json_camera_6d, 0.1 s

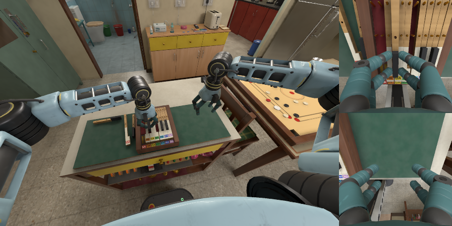R 169 -20 547, 0 63 77, 98 -16 13, 59, tips 18 -38 131, 19 38 131, -19 38 131, -19 -38 131. L -105 49 560, -1 59 81, 98 -16 13, 9, tips 19 12 131, 19 -13 131, -19 -13 131, -19 13 131. Base. Camera 1375, 0 -63 -78
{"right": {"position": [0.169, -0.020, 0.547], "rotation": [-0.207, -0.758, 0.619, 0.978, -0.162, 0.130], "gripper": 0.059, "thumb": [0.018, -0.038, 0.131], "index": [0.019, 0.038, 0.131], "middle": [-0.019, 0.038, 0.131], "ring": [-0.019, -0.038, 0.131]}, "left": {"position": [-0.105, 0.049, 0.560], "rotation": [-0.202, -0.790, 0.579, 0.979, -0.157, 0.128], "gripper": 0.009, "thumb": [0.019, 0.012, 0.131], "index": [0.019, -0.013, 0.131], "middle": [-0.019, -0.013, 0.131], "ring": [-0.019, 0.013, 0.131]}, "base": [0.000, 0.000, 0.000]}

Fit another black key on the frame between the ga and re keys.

{"right": {"position": [0.166, -0.020, 0.546], "rotation": [-0.207, -0.758, 0.619, 0.978, -0.162, 0.129], "gripper": 0.059, "thumb": [0.018, -0.038, 0.130], "index": [0.019, 0.038, 0.131], "middle": [-0.019, 0.038, 0.131], "ring": [-0.019, -0.038, 0.131]}, "left": {"position": [-0.106, 0.050, 0.560], "rotation": [-0.202, -0.790, 0.579, 0.979, -0.157, 0.128], "gripper": 0.000, "thumb": [0.019, 0.010, 0.130], "index": [0.019, -0.010, 0.130], "middle": [-0.019, -0.010, 0.130], "ring": [-0.019, 0.011, 0.130]}, "base": [0.000, 0.000, 0.000]}
